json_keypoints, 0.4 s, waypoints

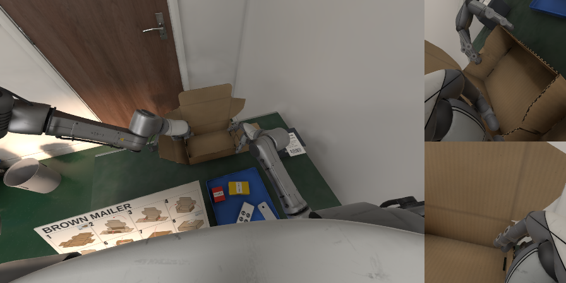R 533 -174 66, 8 47 -88, 100 0 9, 103, tips 9 -9 133, 25 111 135, 10 109 135, -13 109 131. L 563 59 90, 28 3 -96, -12 99 -1, 1, tips 18 -39 122, 19 -63 123, 7 -48 68, -11 -46 62. Base. Head -9 57. Camera 121 -10 728, 53 -8 -84, -15 -99 0
{"right": {"points": [523.4, -229.9, 171.2, 472.1, -173.7, 59.8, 594.7, -174.1, 71.2], "thumb": [8.9, -9.4, 132.9], "index": [24.7, 110.5, 135.5], "middle": [10.2, 109.5, 134.9], "ring": [-12.5, 108.8, 130.6]}, "left": {"points": [529.3, 55.5, 204.6, 562.1, 69.1, 89.5, 564.6, 48.3, 89.7], "thumb": [17.7, -38.6, 121.8], "index": [19.4, -63.3, 123.2], "middle": [6.9, -48.3, 68.3], "ring": [-11.0, -45.7, 61.5]}, "base": [0.0, 0.0, 0.000], "head": [-0.150, 1.001]}

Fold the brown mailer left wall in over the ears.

{"right": {"points": [525.6, -229.7, 164.6, 471.7, -172.9, 55.0, 593.6, -173.3, 63.0], "thumb": [8.9, -7.6, 133.4], "index": [24.5, 110.6, 135.6], "middle": [6.1, 110.9, 135.0], "ring": [-11.2, 105.6, 131.0]}, "left": {"points": [552.2, 112.8, 262.6, 570.6, 122.6, 143.6, 574.5, 95.2, 145.2], "thumb": [17.2, -33.8, 121.9], "index": [18.7, -69.0, 123.1], "middle": [6.9, -46.9, 78.5], "ring": [-10.9, -43.6, 69.9]}, "base": [-0.1, 0.0, 0.000], "head": [-0.152, 1.001]}
